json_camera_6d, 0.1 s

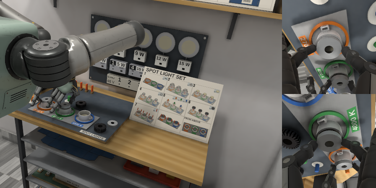R -380 46 1108, -28 81 52, -64 25 -73, 44, tips 0 -31 145, 23 88 141, 0 31 146, -23 79 145. L -489 19 1141, -12 90 42, 64 -25 72, 48, tips 0 34 145, 23 -87 142, 0 -32 147, -23 -84 143. Base. Camera 626, 13 -90 -41
{"right": {"position": [-0.380, 0.046, 1.108], "rotation": [0.715, 0.538, -0.447, -0.641, 0.250, -0.726], "gripper": 0.044, "thumb": [0.000, -0.031, 0.145], "index": [0.023, 0.088, 0.141], "middle": [0.000, 0.031, 0.146], "ring": [-0.023, 0.079, 0.145]}, "left": {"position": [-0.489, 0.019, 1.141], "rotation": [-0.756, -0.358, 0.548, 0.643, -0.251, 0.723], "gripper": 0.048, "thumb": [0.000, 0.034, 0.145], "index": [0.023, -0.087, 0.142], "middle": [0.000, -0.032, 0.147], "ring": [-0.023, -0.084, 0.143]}, "base": [0.000, 0.000, 0.000]}

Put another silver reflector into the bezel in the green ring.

{"right": {"position": [-0.380, 0.050, 1.109], "rotation": [0.715, 0.538, -0.448, -0.642, 0.250, -0.725], "gripper": 0.029, "thumb": [0.000, -0.021, 0.143], "index": [0.023, 0.089, 0.140], "middle": [0.000, 0.017, 0.143], "ring": [-0.023, 0.079, 0.145]}, "left": {"position": [-0.490, 0.019, 1.141], "rotation": [-0.756, -0.358, 0.548, 0.643, -0.251, 0.723], "gripper": 0.050, "thumb": [0.000, 0.036, 0.145], "index": [0.023, -0.088, 0.141], "middle": [0.000, -0.034, 0.147], "ring": [-0.023, -0.085, 0.143]}, "base": [0.000, 0.000, 0.000]}
